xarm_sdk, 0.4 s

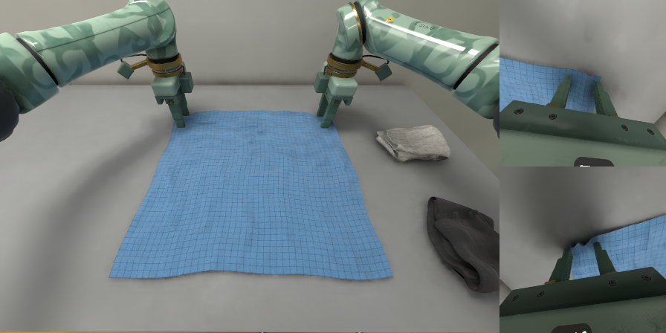R 708 -194 157, 0 3 -100, -100 1 0, 39. L 712 177 157, 0 0 -100, 100 -1 0, 40. Base. Head 0 50. Camera 265 0 485, 64 0 -77, 0 -100 0
right.set_servo_cartesian([708.3, -194.5, 157.5, 179.9, 1.6, -90.6])
right.set_gripper_position(301)
left.set_servo_cartesian([711.7, 177.3, 157.2, 180.0, 0.2, 89.4])
left.set_gripper_position(307)
base.move(0.0, 0.0, 0.0)
head.move(-0.1, 50.0)

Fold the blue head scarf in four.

right.set_servo_cartesian([705.4, -194.2, 153.6, 179.6, 1.5, -90.6])
right.set_gripper_position(226)
left.set_servo_cartesian([709.0, 177.3, 153.4, 180.0, 0.2, 89.4])
left.set_gripper_position(238)
base.move(0.1, 0.0, 0.0)
